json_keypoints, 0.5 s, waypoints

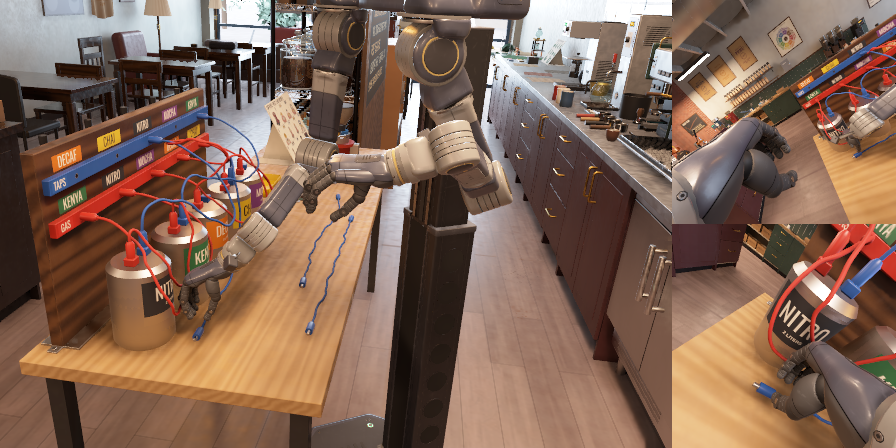R 466 -23 56, 10 5 -99, 87 -48 7, 21, tips 15 29 124, 21 65 126, 4 65 125, -13 65 121, -27 68 109. L 290 270 398, 37 -30 -88, -78 41 -47, 26, tips 15 -26 124, 21 -67 125, 4 -67 125, -12 -68 122, -28 -69 109. Base. Camera 622 1108 734, -36 -85 -37, -93 37 4
{"right": {"points": [454.0, -28.8, 175.0, 448.4, -13.3, 54.4, 484.1, -32.9, 57.1], "thumb": [15.1, 29.0, 124.2], "index": [20.8, 65.2, 125.6], "middle": [4.0, 64.5, 125.1], "ring": [-12.6, 65.2, 121.4], "little": [-27.4, 67.7, 108.9]}, "left": {"points": [244.9, 307.0, 503.2, 271.4, 280.0, 387.0, 307.6, 260.9, 409.0], "thumb": [15.0, -25.9, 124.4], "index": [21.1, -67.5, 125.3], "middle": [4.2, -67.1, 125.2], "ring": [-12.4, -68.4, 121.5], "little": [-27.8, -69.4, 108.8]}, "base": [0.0, 0.0, 0.000]}

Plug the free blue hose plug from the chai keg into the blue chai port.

{"right": {"points": [455.4, -29.7, 143.4, 449.7, -14.9, 22.7, 486.2, -33.6, 25.7], "thumb": [15.4, 28.5, 124.7], "index": [20.8, 65.3, 125.1], "middle": [4.0, 65.1, 124.3], "little": [-27.4, 67.6, 108.9]}, "left": {"points": [245.4, 306.6, 503.2, 271.9, 279.7, 387.0, 308.2, 260.6, 409.0], "thumb": [15.4, -25.9, 124.4], "index": [21.1, -68.1, 125.1], "middle": [4.2, -66.8, 125.2], "ring": [-12.3, -68.8, 121.2], "little": [-28.1, -69.8, 108.7]}, "base": [0.0, 0.1, 0.000]}
